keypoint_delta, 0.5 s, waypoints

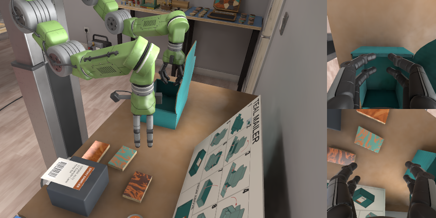R -30 476 567, 4 99 12, -4 -12 99, 111, tips 18 -64 148, 18 63 148, -18 63 148, -18 -63 148. L 69 500 929, 0 100 1, 96 1 -29, 26, tips 19 21 146, 18 -20 145, -18 -19 145, -18 20 145. Base. Camera 593, 4 58 82, 100 -6 0

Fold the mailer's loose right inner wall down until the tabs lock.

R496531408462488497526514454t500514500i500480500m500480500r500520500 L500509499511501497488501504t499505502i500494502m500495501r500505501 B500500500
